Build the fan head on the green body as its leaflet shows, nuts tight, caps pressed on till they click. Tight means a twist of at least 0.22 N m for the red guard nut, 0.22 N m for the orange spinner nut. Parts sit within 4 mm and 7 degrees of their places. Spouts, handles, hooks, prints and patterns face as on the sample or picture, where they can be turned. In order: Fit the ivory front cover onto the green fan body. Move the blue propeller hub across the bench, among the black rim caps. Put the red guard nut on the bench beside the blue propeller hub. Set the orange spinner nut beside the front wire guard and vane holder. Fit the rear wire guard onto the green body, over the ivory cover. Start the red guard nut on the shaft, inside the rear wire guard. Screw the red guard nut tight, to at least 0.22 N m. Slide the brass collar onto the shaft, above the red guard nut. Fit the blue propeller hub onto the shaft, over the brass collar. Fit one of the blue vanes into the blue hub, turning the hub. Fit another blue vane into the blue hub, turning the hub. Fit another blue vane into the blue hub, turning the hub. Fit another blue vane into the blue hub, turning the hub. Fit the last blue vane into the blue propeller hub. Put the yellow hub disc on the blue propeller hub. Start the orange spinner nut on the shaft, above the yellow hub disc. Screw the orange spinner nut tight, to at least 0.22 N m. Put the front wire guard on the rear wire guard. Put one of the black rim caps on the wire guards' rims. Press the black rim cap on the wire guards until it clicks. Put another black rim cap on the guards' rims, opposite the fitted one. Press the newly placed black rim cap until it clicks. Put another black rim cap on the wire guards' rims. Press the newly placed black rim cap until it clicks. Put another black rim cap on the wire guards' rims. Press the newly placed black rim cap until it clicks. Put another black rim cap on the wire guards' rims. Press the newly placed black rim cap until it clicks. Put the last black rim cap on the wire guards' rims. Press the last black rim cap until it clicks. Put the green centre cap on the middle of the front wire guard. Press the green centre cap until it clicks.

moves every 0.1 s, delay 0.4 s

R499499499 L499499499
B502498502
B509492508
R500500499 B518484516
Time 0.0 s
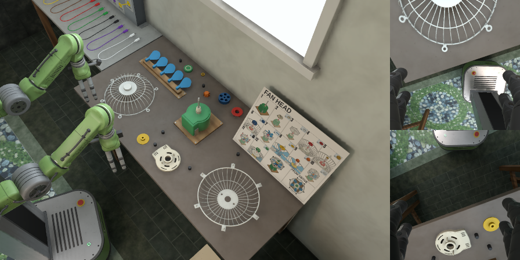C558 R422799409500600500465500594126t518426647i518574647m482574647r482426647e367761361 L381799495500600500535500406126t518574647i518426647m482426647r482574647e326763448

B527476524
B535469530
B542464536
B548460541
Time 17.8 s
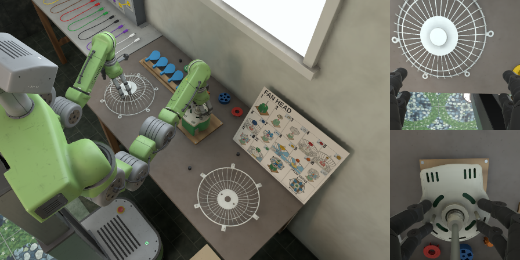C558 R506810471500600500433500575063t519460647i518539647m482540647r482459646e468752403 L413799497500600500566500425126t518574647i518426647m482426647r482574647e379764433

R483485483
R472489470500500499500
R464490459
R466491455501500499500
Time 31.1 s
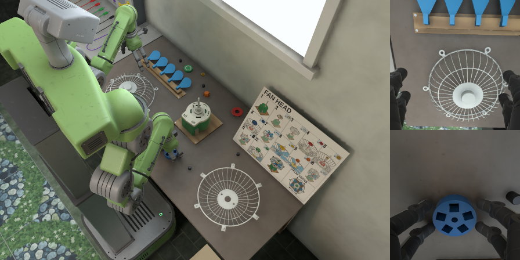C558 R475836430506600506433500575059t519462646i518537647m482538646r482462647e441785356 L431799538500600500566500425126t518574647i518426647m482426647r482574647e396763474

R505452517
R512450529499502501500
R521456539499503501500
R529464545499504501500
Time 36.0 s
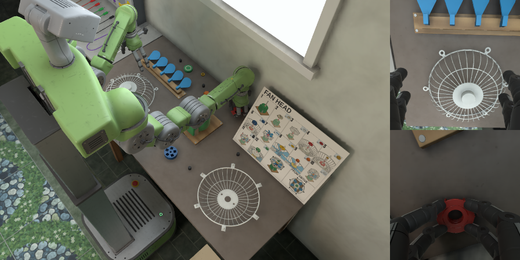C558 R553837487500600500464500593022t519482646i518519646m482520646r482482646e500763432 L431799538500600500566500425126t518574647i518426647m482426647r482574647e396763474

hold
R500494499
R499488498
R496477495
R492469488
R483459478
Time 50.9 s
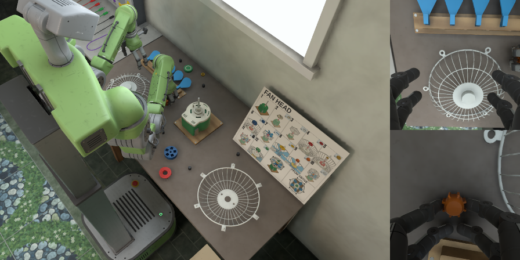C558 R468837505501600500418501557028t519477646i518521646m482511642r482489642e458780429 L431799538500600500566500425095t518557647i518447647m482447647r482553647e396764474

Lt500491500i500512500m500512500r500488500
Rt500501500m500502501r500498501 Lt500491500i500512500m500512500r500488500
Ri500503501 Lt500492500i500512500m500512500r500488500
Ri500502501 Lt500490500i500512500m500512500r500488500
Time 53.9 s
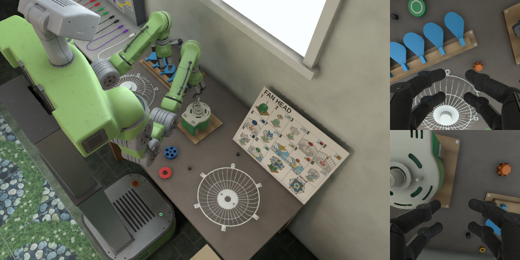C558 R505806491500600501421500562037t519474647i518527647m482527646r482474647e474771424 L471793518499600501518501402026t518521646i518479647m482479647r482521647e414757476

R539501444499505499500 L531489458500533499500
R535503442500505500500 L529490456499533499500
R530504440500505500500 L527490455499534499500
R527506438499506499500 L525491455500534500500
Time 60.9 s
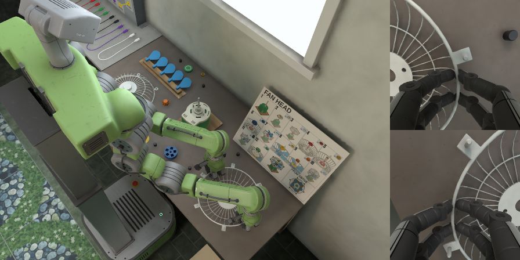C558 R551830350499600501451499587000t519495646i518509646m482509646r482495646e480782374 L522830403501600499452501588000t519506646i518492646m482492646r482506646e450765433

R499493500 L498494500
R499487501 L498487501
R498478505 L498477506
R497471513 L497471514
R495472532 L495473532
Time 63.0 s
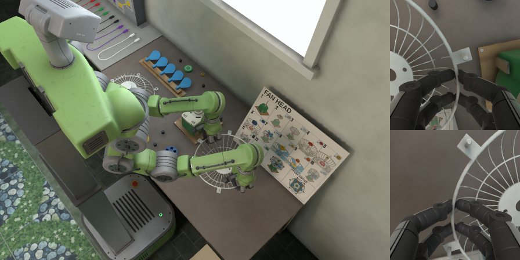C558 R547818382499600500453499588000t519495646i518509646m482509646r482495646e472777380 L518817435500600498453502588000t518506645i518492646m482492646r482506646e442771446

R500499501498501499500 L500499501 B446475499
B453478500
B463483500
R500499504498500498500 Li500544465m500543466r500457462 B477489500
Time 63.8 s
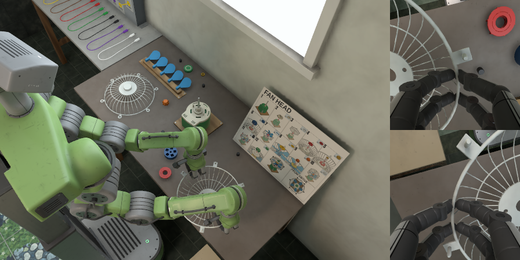C558 R529817342500600501453499588000t519495646i518509646m482509646r482495646e455776343 L501816396500600499453501588000t518506646i518492646m482492646r482506646e426771409

hold
hold
hold
hold
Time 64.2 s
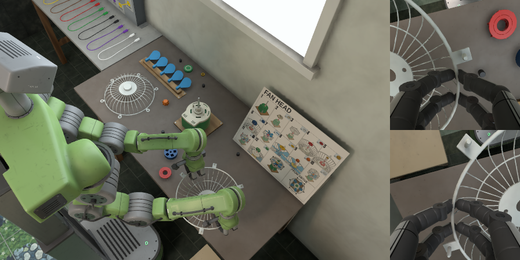C558 R530817344500600500453500588000t519495646i518509646m482509646r482495646e455776343 L501817397500600499453501588000t518506646i518492646m482492646r482506646e426771409

hold
R500498503 L499498503
R501494511 L501494511
R502488522 L503488523
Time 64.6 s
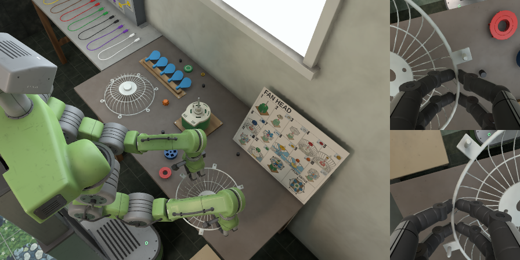C558 R529817342500600501453499588000t519495646i518509646m482509646r482495646e455776343 L501816396500600499453501589000t518506645i518492646m482492646r482506646e426771408

R504480538e509484509 L505480539e506494506
R505473552499501499500 L506474552500501501500
R505469560e516475517 L506469561e510490515
R504467562499502498500 L505467563
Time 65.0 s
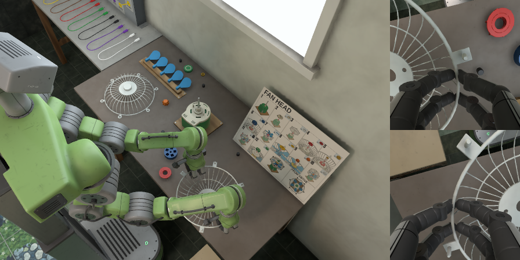C558 R530815347500600500453500588000t519495646i518509646m482509646r482495646e456775344 L502814401500600499453501588000t518506646i518492646m482492646r482506646e427769410

R501465561 L504466563501501501500
R499465560t499534474i500456466r500542465 L502465562
R497465560499501499500 L498464561
R494464560 L496464561501501500500
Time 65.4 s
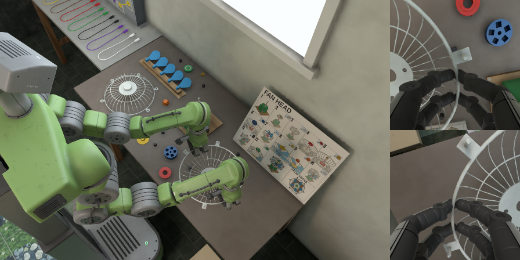C558 R533804370500600500454500589000t519495646i518509646m482509646r482495646e462765351 L505803424500600498454502589000t518506645i518492646m482492646r482506646e432765421

R491464560499502498500 L493465562
R489465561 L490465562501501501500
R486466561 L487466562
R483468560499501499500 L484469562501501501500
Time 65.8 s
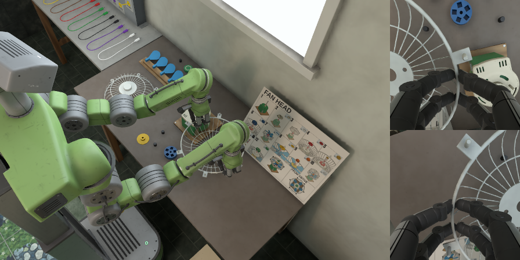C558 R533790395500600499455500589000t519495646i518509646m482509646r482495646e469754361 L506789449500600498456502590000t518506645i518492646m482492646r482506646e435754433

R479473560 L481473562
R477479559499501498500 L478479560502501500500
R478491550499501498500e500490530 L478491550
R481503537 L481503538
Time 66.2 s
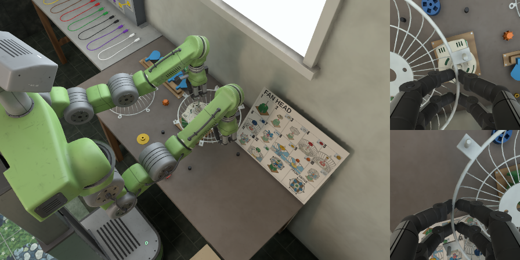C558 R528776420500600499457501590000t519495646i518509646m482509646r482495646e472741375 L502776475500600497457503590000t518506645i518492646m482492646r482506646e435741447

R488514520 L488513521
R495518507e499511504 L495515507502500501500
R499514499e500506499 L498511499
L499503497
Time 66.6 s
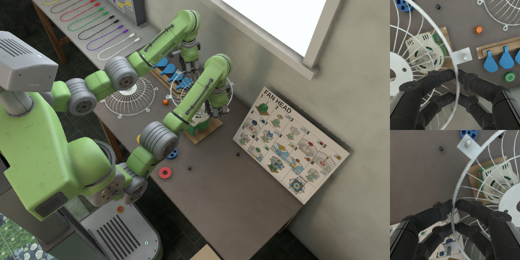C558 R520772442500600498458502591000t519495646i518509646m482509646r482495646e472736387 L494773497501600497458503591000t518506646i518492646m482492646r482506646e433737458

hold
R499499498499500499500
hold
hold
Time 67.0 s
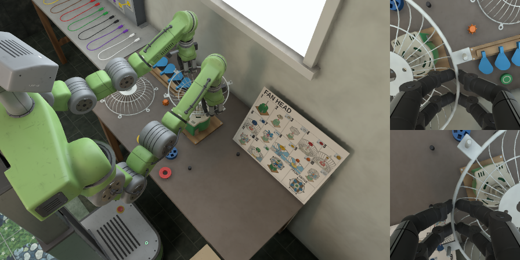C558 R519777444500600499458501591000t519495646i518509646m482509646r482495646e471739388 L493777499501600498459502591000t518506646i518492646m482492646r482506646e432741460

R500500498 L498499497
R500500497
hold
L498498498t500468476m500543467
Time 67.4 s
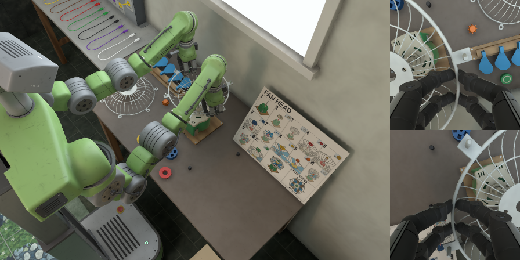C558 R518777444500600499458501591000t519495646i518509646m482509646r482495646e471739388 L493777499501600498459502591000t518506646i518492646m482492646r482506646e432741460

hold
hold
R499507498 L497507498
R498515498 L497515497501499501500
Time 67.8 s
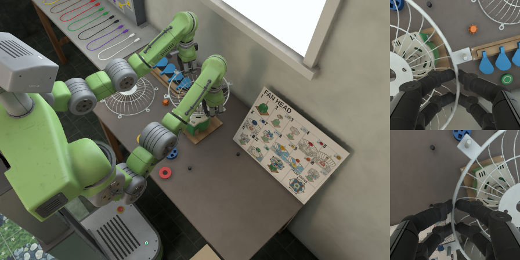C558 R519777444500600499458501591000t519495646i518509646m482509646r482495646e471739387 L493777498501600498458502591000t519506645i518492646m482492646r482506646e432741459

R498522498498499499500 L497522497e498513498
R499524498e499514499 L498523498e496511498
R499525499e499514498 L498524498e499507498
R499525499e499507501 L498524498e498515499
R499521499 L498520499
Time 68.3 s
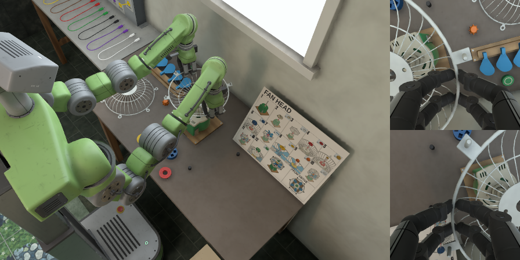C558 R519781443500600499458501591000t519495646i518509646m482509646r482495646e471743387 L493782498500600497458502591000t519506646i518492646m482492646r482506646e432745459

R498517499 L498516499
R499508499 L499506499
Re502509502
hold
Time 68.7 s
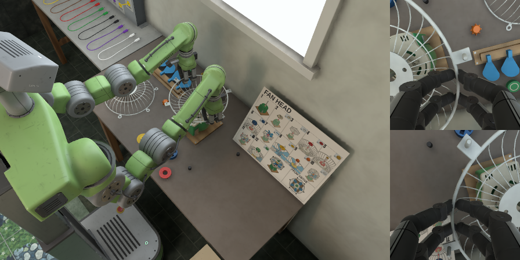C558 R519792443500600499457501590000t519495646i518509646m482509646r482495646e470748386 L493792498500600497458502591000t519506645i518492646m482492646r482506646e430751458

hold
L498499499
R499501499t500535473i500457467 L499501499i501544466m501543468r500456461
R499504499 L499504499
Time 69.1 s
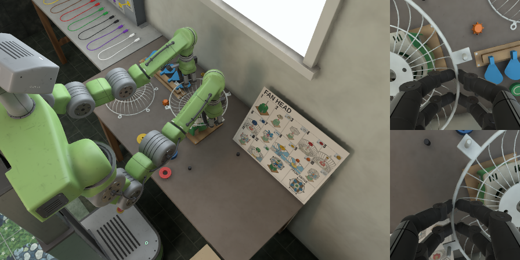C558 R519795443500600499457501590000t519495646i518509646m482509646r482495646e470750386 L493795498500600498458502591000t519506645i518492646m482492646r482506646e430752458

R499505499 L499504499
R499505499 L498504498
R499505499 L498504498
R499505499 L498504498
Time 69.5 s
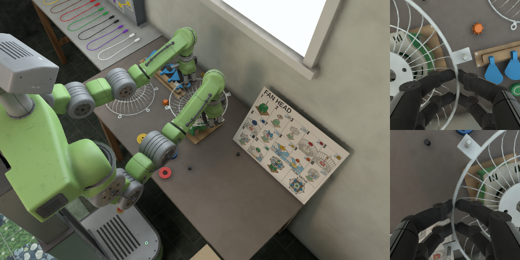C558 R519796443500600499457501590000t519495646i518509646m482509646r482495646e470751386 L493796498500600497458502591000t519506645i518492646m482492646r482506646e430753458

R499504499 L499504499
R499504499 L499504499
R498504499499502498500 L500503500501501500500
R496502498499504498500 L502502500501503500500
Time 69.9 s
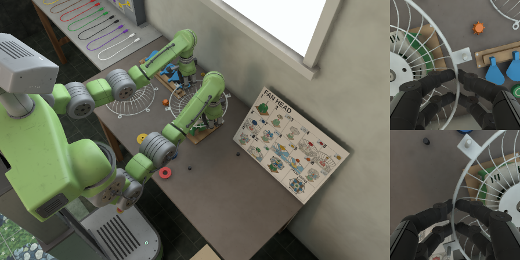C558 R519799443500600499457501590000t519495646i518509646m482509646r482495646e470752386 L493798498500600498458502591000t519506645i518492646m482492646r482506646e430754457

R495501498499505499500 L503500501501504501500
R496501498499504499500 L503499500501504501500
R497501498 L501500499
L500501499
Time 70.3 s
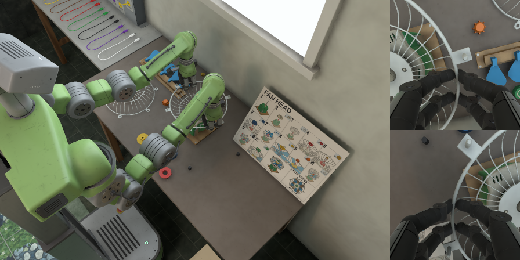C558 R519801443501600499458501591000t519495646i518509646m482509646r482495646e469754385 L493801498501600497459503591000t519506645i518492646m482492646r482506646e430755458

R499500499
hold
hold
hold
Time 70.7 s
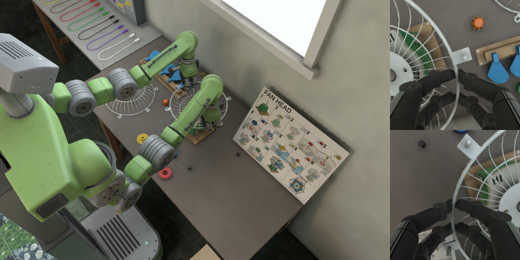C558 R517801443501600499462501593000t519495646i518509646m482509646r482495646e469755385 L495801499501600497463503593000t519506645i518492646m482492646r482506646e431754458

R499500499500500500500t499520489i500475487m500474486r500524486 L498499498500500500500t499482490i500525486m500524487r500474484
Rt500499500i500499500m500499500r500501500 Lt500501500i500501500m500501500r500499500
Ri500501500m500501500r500499500 Li500499500m500499500r500501500
Rt500499500i500501500m500501500r500499500 L499500499t500501500i500499500m500499500r500501500
Rt500499499i500502499m500502499r500499499 Lt500501499i500498499m500498499r500501499
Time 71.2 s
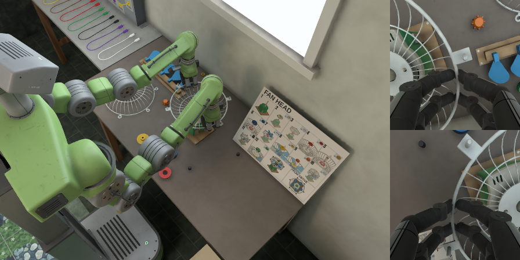C558 R517801443500600499462501593000t519495646i518509646m482509646r482494646e469755384 L495801499501600497463503593000t519506646i518492646m482492646r482506646e431754458

Rt500498499i500502499m500502499r500498499 Lt500502500i500498500m500498500
Rt500490500i500509500m500509500r500490499 Lt500509500i500492500m500491500r500509499
Rm500509501r500490500 Lr500509500
Ri500505501m500506501r500493501 Lm500495501
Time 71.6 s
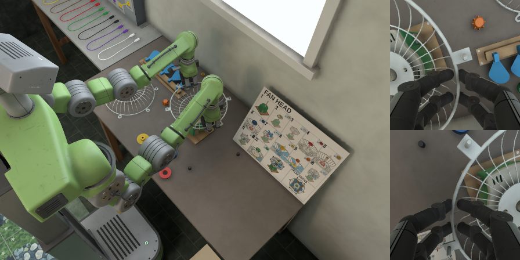C558 R517801443500600500462501593003t519492647i518511646m482511646r482492647e469755385 L495801499501600497463503593003t519509646i518490646m482490646r482509647e431753458

Ri500500501m500501501 Lr500503501
R499496499i500499500 L498496499
R499491499 L498491499
R499484499m500499500 L499484499t500500501
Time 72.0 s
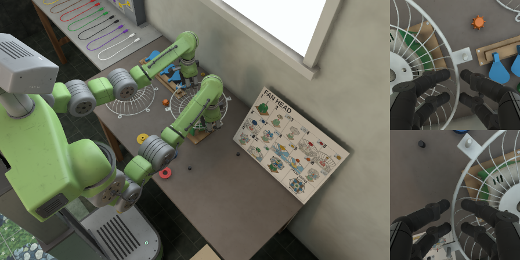C558 R517801443500600499462501593020t519483646i518519646m482518646r482483646e469755385 L495802499501600497463503593018t519517646i518483646m482483646r482516646e431754458

R499479499 L499480498
R499482499 L498481498
L498490498
R499497499
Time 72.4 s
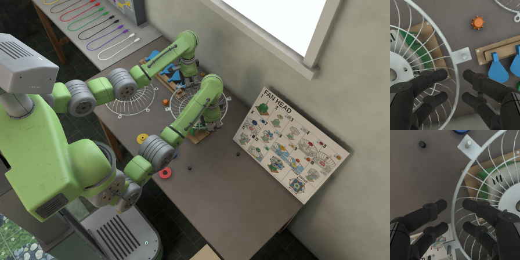C558 R517799443500600499462501593020t519482646i518518646m482519647r482482647e469753385 L495799499501600497463503593020t519518646i518482646m482482647r482518647e431752458

hold
hold
hold
R499488498t500497500i500503500m500503500r500497500 L497488499
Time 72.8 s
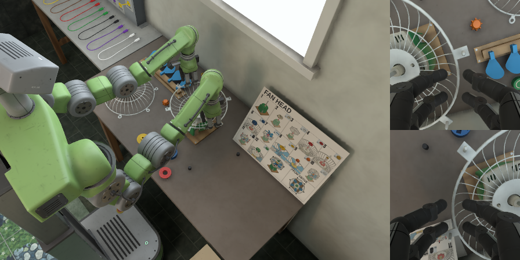C558 R517794443501600499462501593020t519482646i518518646m482518647r482482647e469751385 L495794499501600497463503593020t519518647i518482646m482482647r482518647e432750459

R498477496500498500500t500491500i500509500m500508500r500492500 L493477500
R497476490500493500500t500486500i500514500m500514500r500486500 L481474503
R494485481500486500500t500487500i500514500m500514500r500486500 L467481505
R488501470500479500500 L451495508
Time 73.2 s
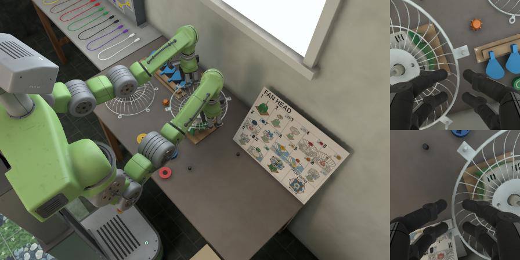C558 R517794443500600499462501593020t519482646i518518646m482518647r482482647e469750385 L495794499501600497463503593020t519518647i518482646m482482647r482518647e432749459

R481516462500474500500 L439508510501500501500
R474528459499472500500 L433520511
R469533459499472500500e472540466 L434524511501500501500e452503487
R464536462499473501500 L438526511e455500486
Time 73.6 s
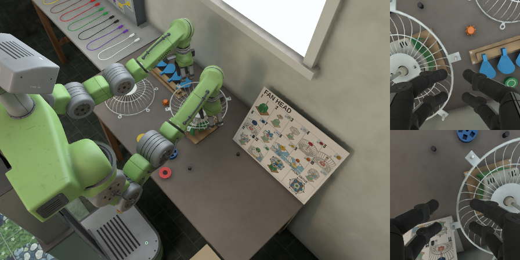C558 R516786438501600500450501587049t519467646i518532646m482532647r482468647e466746379 L486785501501600497463503593020t519518647i518482646m482482647r482518647e424748459

R460537464499474501500 L443525512502500501500e463510488
R456537468499476501500 L456521508
R453536472499478501500 L470513505
R450534478500480501500 L485506502
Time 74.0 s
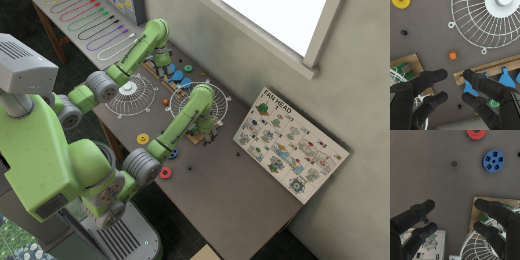C558 R505797422501600500421501561053t519465646i518535646m482535647r482465647e454759364 L460793506501600499463501593020t519518647i518482646m482482647r482518647e405753454

R449532482500482501500 L495502500
R455524489500487500500
R465518494499492500500
R480515498
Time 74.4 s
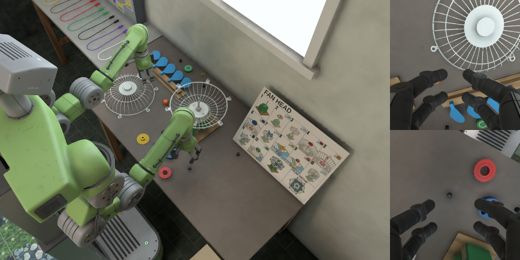C558 R487812409501600500405501531053t519465646i518535646m482535647r482465647e439769349 L444800509501600500463500593020t519518647i518482646m482482647r482518647e397759451

R492514500500499501500
R499509500
hold
hold
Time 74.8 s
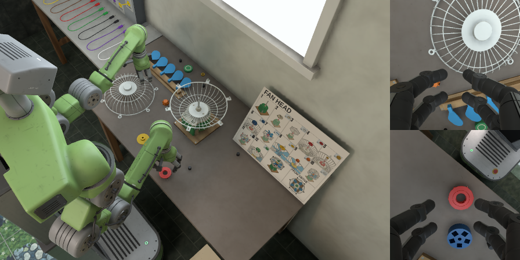C558 R470821406501600500401501515053t519465646i518535646m482535647r482465647e433773340 L443801509500600500463500593020t519518647i518482646m482482647r482518647e397759451

R499499499
hold
hold
L500500500
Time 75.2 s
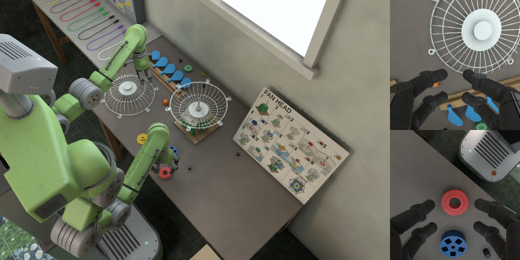C558 R470825406500600500401500515053t519465646i518535646m482535647r482465647e433774339 L443801509500600500463500593020t519518647i518482646m482482647r482518647e397759451

L501500500
hold
hold
hold
R500509499
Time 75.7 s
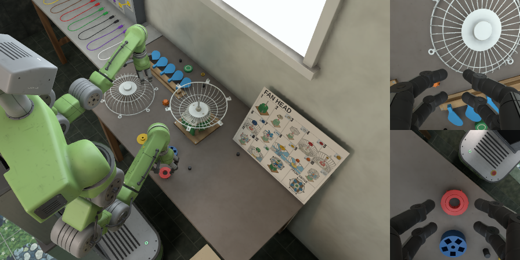C558 R470824406500600500401500515053t519465646i518535646m482535647r482465647e433774339 L444801509500600500463500593020t519518647i518482646m482482647r482518647e397759451

R500518498500499500500
R499524498
R500524499
R500520499
R499514499
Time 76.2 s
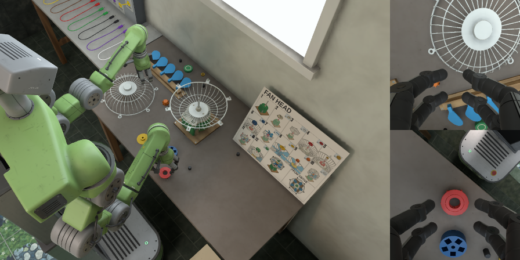C558 R470827406500600500401500515053t519465646i518535646m482535647r482465647e433776339 L444801509500600500463500593020t519518647i518482646m482482647r482518647e397759451

R499507499
hold
hold
hold
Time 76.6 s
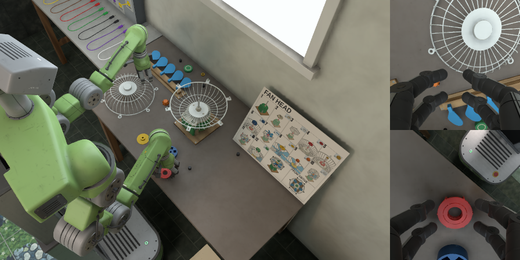C558 R470836406500600499401500514053t519465646i518535646m482535647r482465647e432779339 L444801509500600500463500593020t519518647i518482646m482482647r482518647e397759451

Rt500505500i500495500m500494500r500506500
Rt500511500i500489500m500489500r500512500
Rt500512500i500488500m500488500r500513500
Rt500512500i500488500m500487500r500513500
Rt500512500i500488500m500487500r500513500
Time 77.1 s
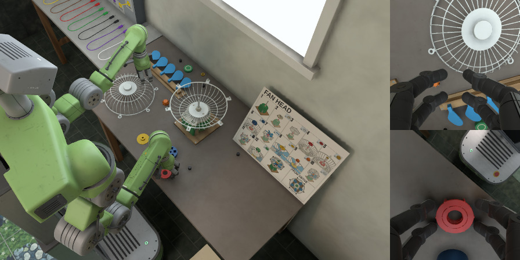C558 R470837406500600500401500514051t519466646i518534646m482534647r482466647e432780339 L444801509500600500463500593020t519518647i518482646m482482647r482518647e397759451

Rt500505500i500490500m500494500r500506500
Rt500501499i500497499m500496498r500504498
Rt500505497i500492496m500491496r500509496
Rt500509496i500488494m500486494r500514494
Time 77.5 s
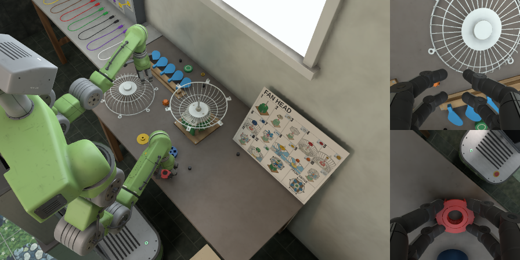C558 R470837406500600500401500514024t519481647i518521647m482520648r482480648e432780339 L444801509500600500463500593020t519518647i518482646m482482647r482518647e397759451

Rt500510496i500487495m500486495r500515494
Rr500514495
hold
hold
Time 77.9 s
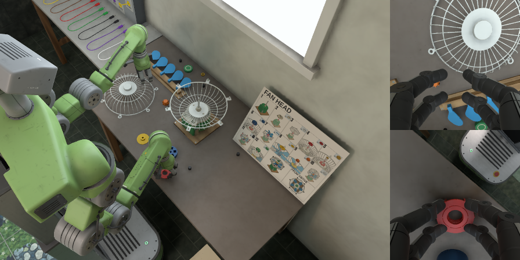C558 R470837406500600500401500514023t519481646i518520646m482519647r482481647e432780339 L444801509500600500463500593020t519518647i518482646m482482647r482518647e397759451

R499495499
R500488499
R501478502500497500500
R502470506500493500500
R504462515500484500500e510489518
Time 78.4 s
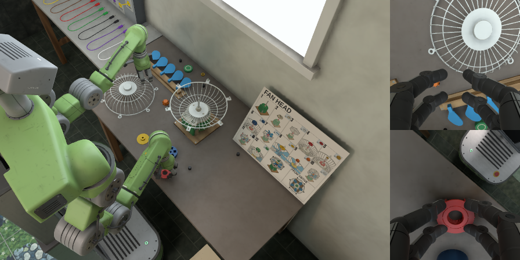C558 R470836406500600500401500514022t519482646i518520646m482519647r482482647e432780339 L444801509500600500463500593020t519518647i518482646m482482647r482518647e397759451

R506458523500475500500
R508459529500468500500
R509463531500464500500e517482534 Le500499500
R510465532500462500500e518486535
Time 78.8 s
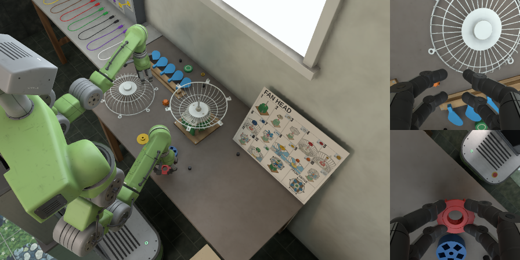C558 R471825409500600500400500503022t519482646i518520646m482519647r482482647e434776342 L444801509500600500463500593020t519518647i518482646m482482647r482518647e397759451

R510467532500461500500e518487536
R510468531501460500500e516484536
R511470530501459500500
R511471530501459500500e515476531 Le501501501
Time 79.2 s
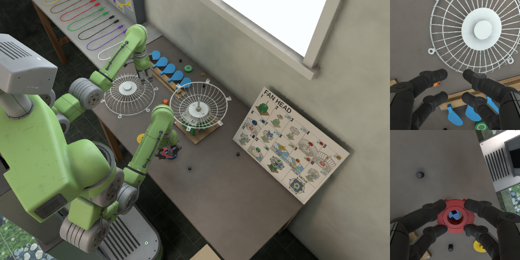C558 R475810421500600500410500456022t519482646i518520646m482519647r482482647e441769355 L444801509500600500463500593020t519518647i518482646m482482647r482518647e397758451

R512472529501458500500
R513472529501458500500e514475530 Le501502501
R513473528501457499500
R514474527501457499500
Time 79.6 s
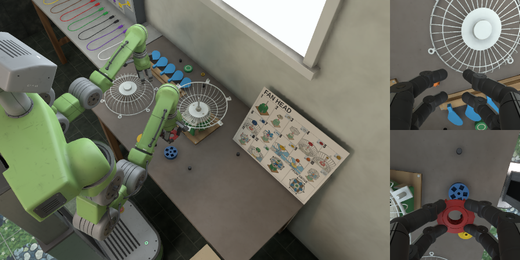C558 R479797435500600500448500414022t519482646i518520646m482519647r482482647e447760369 L444801509500600500463500593020t519518647i518482646m482482647r482518647e397758451

R515475527501457500500
R517475526501457500500
R518477526502456499500e515477528
R520480526502456499500e517482527 Le501501501
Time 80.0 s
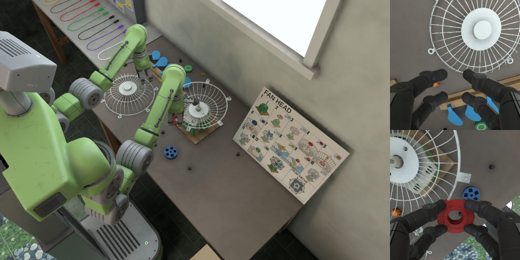C558 R485786447500600500506500400022t519482646i518520646m482519647r482482647e453748381 L444801509500600500463500593020t519518647i518482646m482482647r482518647e397759451

R522483525502456499500e518484529
R524488525501456499500e519486528
R525495524501457499500e520488527
R524507521501463500500
